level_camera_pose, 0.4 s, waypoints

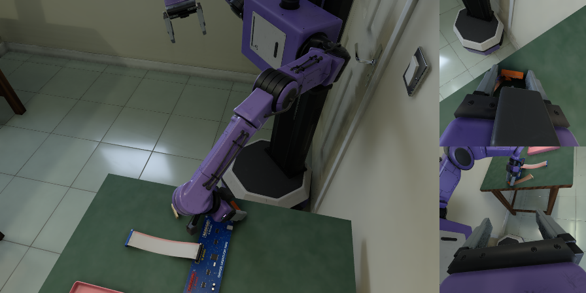R -103 480 918, 23 60 -76, -97 21 -13, 94. L 43 784 463, 54 77 35, 54 0 -84, 62. Camera 805, 0 74 67, 100 0 0
R474620480523560424403521487094 L511696366554577535554500416062

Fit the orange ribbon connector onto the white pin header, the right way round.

L511696366554577535554500416056
